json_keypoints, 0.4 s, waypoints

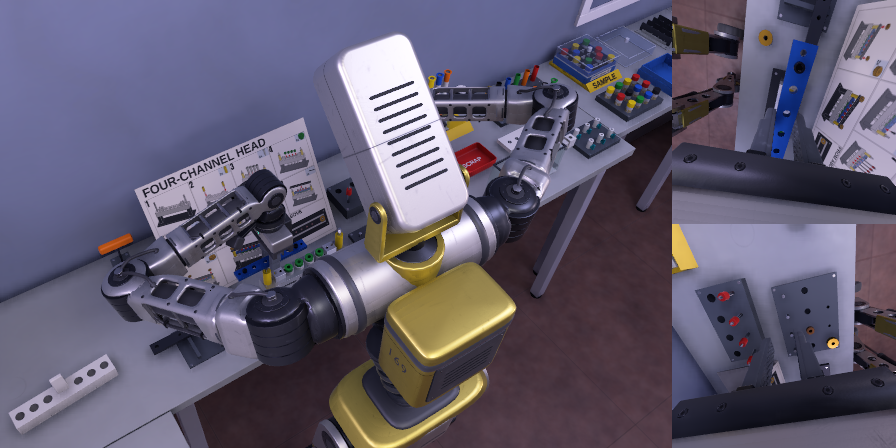R 407 -289 172, 0 0 -100, -100 -3 0, 27. L 337 95 175, 0 0 -100, 100 3 0, 21. Base. Camera -383 428 1216, 54 -37 -76, -53 -84 3
{"right": {"points": [406.9, -288.9, 291.8, 430.8, -288.3, 171.9, 383.8, -289.9, 171.8]}, "left": {"points": [337.6, 94.2, 295.1, 358.1, 95.4, 175.1, 316.9, 94.2, 175.1]}, "base": [0.0, 0.0, 0.000]}

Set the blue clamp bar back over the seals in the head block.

{"right": {"points": [406.9, -288.9, 292.4, 430.9, -288.3, 172.5, 383.9, -289.8, 172.4]}, "left": {"points": [347.7, 11.9, 287.5, 358.2, 12.0, 167.5, 337.7, 11.4, 167.5]}, "base": [0.1, 0.0, 0.000]}
